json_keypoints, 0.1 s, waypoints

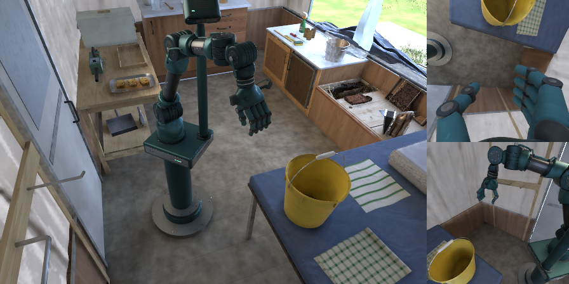R 267 550 1250, 11 26 -96, 47 84 28, 62, tips 0 -43 145, 35 37 147, 12 37 147, -12 37 147, -35 37 147. Camera 1021 771 1862, -67 -33 -67, -44 90 0
{"arm": {"points": [253.1, 518.4, 1365.0, 247.5, 515.3, 1238.3, 286.1, 583.8, 1261.5], "thumb": [0.0, -43.2, 144.7], "index": [34.5, 37.0, 146.6], "middle": [11.5, 37.0, 146.6], "ring": [-11.5, 37.0, 146.6], "little": [-34.5, 37.0, 146.6]}}

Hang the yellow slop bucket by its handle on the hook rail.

{"arm": {"points": [234.6, 553.8, 1354.4, 231.2, 544.7, 1228.0, 268.4, 614.8, 1248.5], "thumb": [0.0, -41.5, 144.6], "index": [34.5, 38.1, 146.5], "middle": [11.5, 38.1, 146.5], "ring": [-11.5, 38.1, 146.5], "little": [-34.5, 38.1, 146.5]}}
